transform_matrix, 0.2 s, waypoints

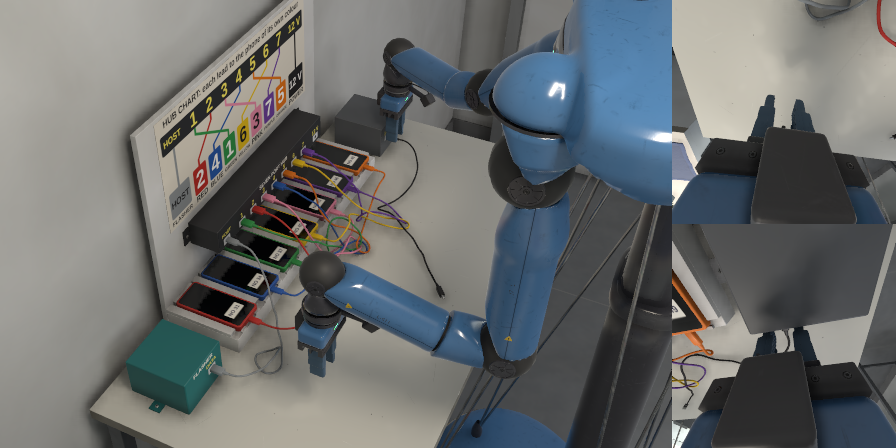R 555 -511 843, 0 0 -100, -1 -100 0, 27. L 370 263 892, 0 0 -100, 1 -100 0, 27. Base. Camera -80 1157 2106, 32 -68 -66, -90 -44 1
right matrix: 1.000 -0.005 -0.002 0.555 -0.005 -1.000 0.004 -0.511 -0.003 -0.004 -1.000 0.843; gripper: 0.027
left matrix: 1.000 0.007 0.003 0.370 0.007 -1.000 -0.003 0.263 0.003 0.003 -1.000 0.892; gripper: 0.027
base: 0.000 0.000 0.000

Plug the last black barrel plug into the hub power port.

right matrix: 1.000 -0.005 -0.003 0.546 -0.005 -1.000 0.004 -0.505 -0.003 -0.004 -1.000 0.860
base: 0.000 0.000 0.001
